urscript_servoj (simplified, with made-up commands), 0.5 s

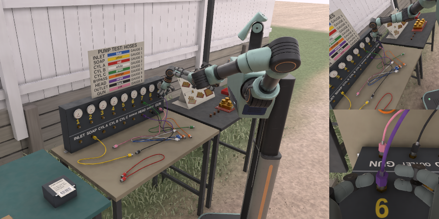R joints 15 55 78 45 -82 -64, 512 -622 169, 25 -18 -95, 59 81 0, 28, tips 0 -23 129, 12 22 131, -12 22 130. L joints 2 137 135 36 49 133, 352 98 553, 4 -94 -34, -91 11 -40, 126, tips 0 102 126, 12 -103 129, -12 -103 129. Torso joints 828. Base. Camera 487 1387 981, 0 -91 -42, -100 -2 3
right: servoj([0.2561, 0.9646, 1.3658, 0.7909, -1.4258, -1.1106])
right: rq_move(198)
right: set_thumb([0.000, -0.023, 0.129])
right: set_index([0.012, 0.022, 0.131])
right: set_middle([-0.012, 0.022, 0.130])
left: servoj([0.0395, 2.3829, 2.3586, 0.6282, 0.8628, 2.3214])
left: rq_move(0)
left: set_thumb([0.000, 0.102, 0.126])
left: set_index([0.012, -0.103, 0.129])
left: set_middle([-0.012, -0.103, 0.129])
set_torso([0.828])
set_base([0.000, 0.000, 0.0000])

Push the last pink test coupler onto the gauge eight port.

right: servoj([0.2530, 0.9128, 1.6273, 0.8753, -1.5658, -1.3515])
right: rq_move(197)
right: set_index([0.012, 0.023, 0.130])
left: servoj([0.0352, 2.3884, 2.3558, 0.6338, 0.8660, 2.3159])
left: set_thumb([0.000, 0.102, 0.125])
left: set_index([0.012, -0.103, 0.128])
left: set_middle([-0.012, -0.103, 0.128])
set_base([0.000, 0.000, 0.0002])
